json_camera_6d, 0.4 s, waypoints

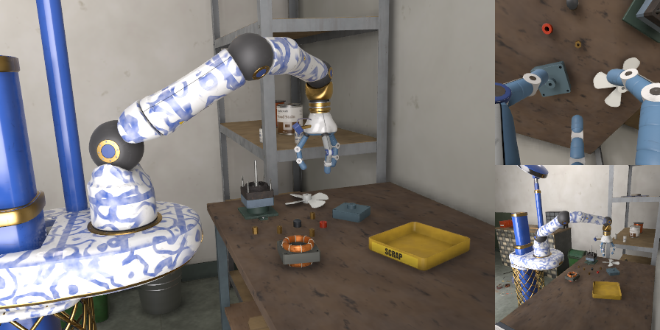R 206 1 1228, 6 98 20, -18 -19 97, 81, tips 0 -48 147, 42 24 147, -42 24 147. Base. Camera 420, -5 -98 -21
{"arm": {"position": [0.206, 0.001, 1.228], "rotation": [-0.983, 0.093, -0.161, -0.176, -0.188, 0.966], "gripper": 0.081, "thumb": [0.000, -0.048, 0.147], "index": [0.042, 0.024, 0.147], "middle": [-0.042, 0.024, 0.147]}, "base": [0.000, 0.000, 0.000]}

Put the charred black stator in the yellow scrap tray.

{"arm": {"position": [0.048, -0.050, 1.258], "rotation": [-0.972, 0.099, -0.214, -0.229, -0.187, 0.955], "gripper": 0.082, "thumb": [0.000, -0.048, 0.147], "index": [0.042, 0.024, 0.147], "middle": [-0.043, 0.024, 0.147]}, "base": [0.000, 0.000, 0.000]}
